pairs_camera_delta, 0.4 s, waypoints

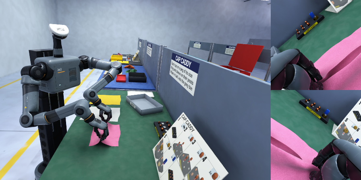R -211 285 985, -6 94 34, 100 4 7, 1, tips 18 40 122, 24 57 124, 6 58 124, -13 53 121. L -218 223 1168, -7 94 33, -100 -4 -8, 0, tips 18 -38 123, 24 -54 125, 6 -54 123, -14 -43 57. Base. Camera 665, 6 -94 -33

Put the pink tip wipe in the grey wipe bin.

R: position x=+52 y=-129 z=-43 rotation rx=-0.4 ry=-0.6 rz=+0.1 grip=-1 thumb thumb_x=+1 thumb_y=+13 thumb_z=-5 index index_x=-1 index_y=-11 index_z=-4 middle middle_x=+0 middle_y=-5 middle_z=-2 ring ring_x=+0 ring_y=+0 ring_z=+0 | L: position x=+53 y=-129 z=-43 rotation rx=-0.4 ry=-0.2 rz=+0.3 thumb thumb_x=+1 thumb_y=-16 thumb_z=-6 index index_x=-1 index_y=+11 index_z=-4 middle middle_x=+0 middle_y=+6 middle_z=-3 ring ring_x=+0 ring_y=+1 ring_z=+1
